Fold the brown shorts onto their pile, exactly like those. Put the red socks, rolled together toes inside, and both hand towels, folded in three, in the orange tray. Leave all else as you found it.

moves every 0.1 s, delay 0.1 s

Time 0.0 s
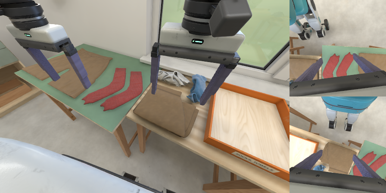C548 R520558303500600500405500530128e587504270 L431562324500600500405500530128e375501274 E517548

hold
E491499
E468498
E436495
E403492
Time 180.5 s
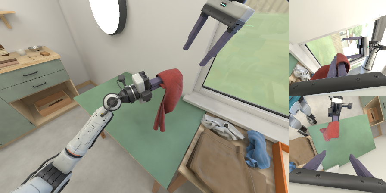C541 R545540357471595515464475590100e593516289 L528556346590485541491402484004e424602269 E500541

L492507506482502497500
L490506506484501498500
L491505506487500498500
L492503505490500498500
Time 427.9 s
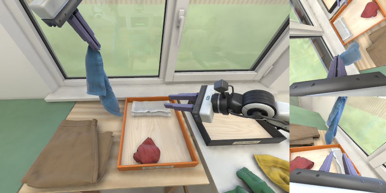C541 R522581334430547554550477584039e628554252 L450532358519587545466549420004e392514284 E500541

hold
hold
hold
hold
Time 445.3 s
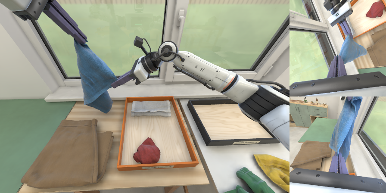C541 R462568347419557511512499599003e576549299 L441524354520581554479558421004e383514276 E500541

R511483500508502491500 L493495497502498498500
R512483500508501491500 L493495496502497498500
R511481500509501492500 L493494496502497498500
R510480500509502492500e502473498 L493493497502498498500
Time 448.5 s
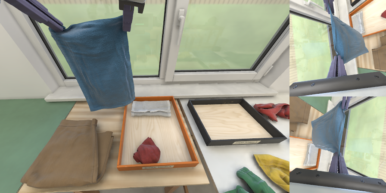C541 R482514350477569568497429571003e565495288 L430514348519569570503571429003e374517266 E500541

hold
hold
hold
hold
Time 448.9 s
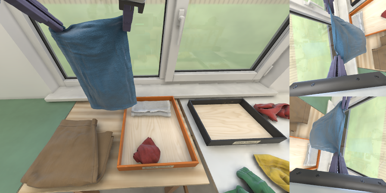C541 R482514350477569568497429571003e565495288 L430514348519569570503571429003e374517266 E500541

hold
hold
hold
hold
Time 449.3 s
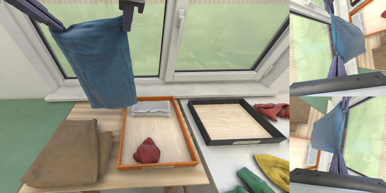C541 R482514350477569568497429571003e565495288 L430514348519569570503571429003e374517266 E500541

hold
hold
hold
hold
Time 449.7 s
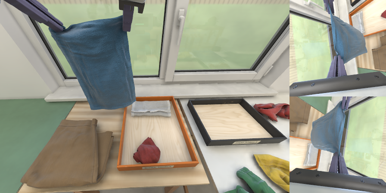C541 R482514350477569568497429571003e565495288 L430514348519569570503571429003e374517266 E500541

hold
hold
hold
hold
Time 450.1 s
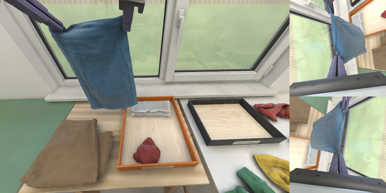C541 R482514350477569568497429571003e565495288 L430514348519569570503571429003e374517266 E500541

hold
hold
hold
hold
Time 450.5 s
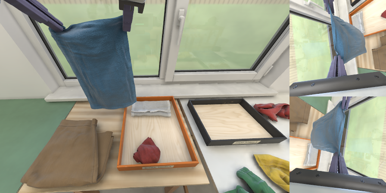C541 R482514350477569568497429571003e565495288 L430514348519569570503571429003e374517266 E500541

hold
hold
hold
hold
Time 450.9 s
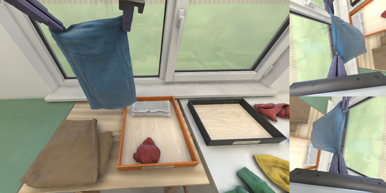C541 R482514350477569568497429571003e565495288 L430514348519569570503571429003e374517266 E500541

hold
hold
hold
hold
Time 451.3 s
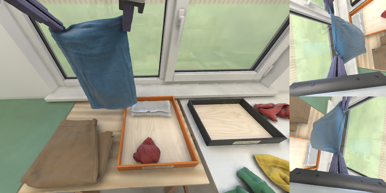C541 R482514350477569568497429571003e565495288 L430514348519569570503571429003e374517266 E500541

hold
hold
hold
hold
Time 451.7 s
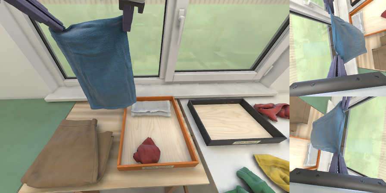C541 R482514350477569568497429571003e565495288 L430514348519569570503571429003e374517266 E500541

hold
hold
hold
hold
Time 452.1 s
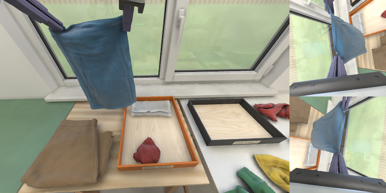C541 R482514350477569568497429571003e565495288 L430514348519569570503571429003e374517266 E500541

hold
hold
hold
hold
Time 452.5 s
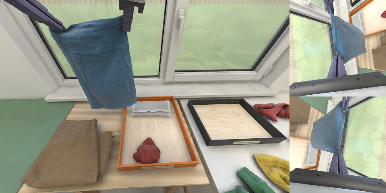C541 R482514350477569568497429571003e565495288 L430514348519569570503571429003e374517266 E500541

hold
hold
B500500498
B500500493
B500500485
